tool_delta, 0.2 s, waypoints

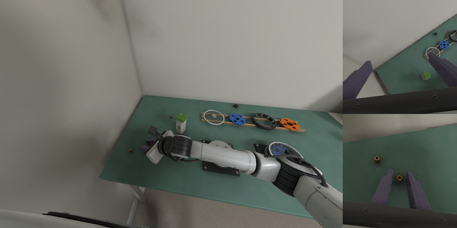R -124 494 290, -60 68 42, 57 -1 82, 30. L -99 -86 457, 40 76 52, 79 0 -61, 128. Base. Camera 516, 0 70 72, 100 0 0

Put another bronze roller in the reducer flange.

R500500500501499501478 L500500500 B500500500
